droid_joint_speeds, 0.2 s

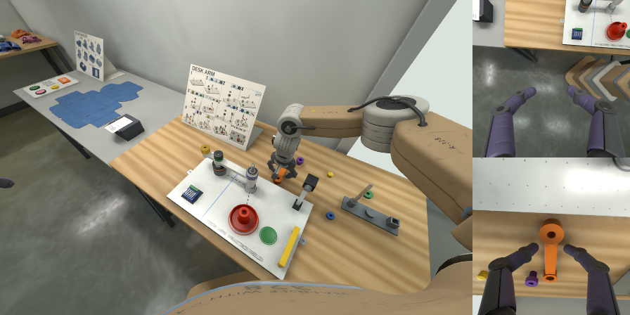R joints 79 24 -105 73 -70 -18 95, 470 -291 847, 17 -18 -97, 72 69 0, 41, tips 0 -29 146, 0 28 146. L joints 150 61 -118 115 -84 31 -166, 357 358 1189, 23 -19 -95, -64 -77 0, 50, tips 0 34 146, 0 -33 147. Torso joints 567. Base. Head -13 49. Camera 94 -16 1434, 64 -15 -75, -22 -98 0

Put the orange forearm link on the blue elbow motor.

[-0.06, 0.00, -0.03, -0.04, 0.09, -0.04, -0.08, 0.68, 0.000, 0.000, 0.000, 0.000, 0.000, 0.000, 0.00, 0.00, 0.00, 0.01, 0.00, 0.00, 0.00, 0.60, 0.000, 0.000, 0.000, 0.000, 0.000, 0.000, 0.000, 0.000, 0.000, 0.00, 0.00, 0.00]
